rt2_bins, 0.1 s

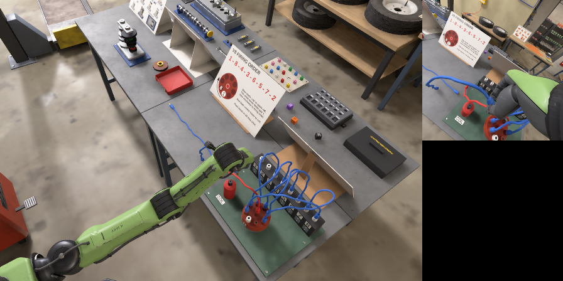R 54 -784 1157, 9 12 -99, 18 -98 -10, 3, tips 15 34 124, 17 59 126, 7 45 62, -11 44 55. Base. Camera -382 -410 2113, 50 -31 -81, -52 -85 0

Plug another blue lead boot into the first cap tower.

0 128 128 128 128 128 128 255 128 128 128 128 128 128 128 128 128 128 128 128 141 128 124
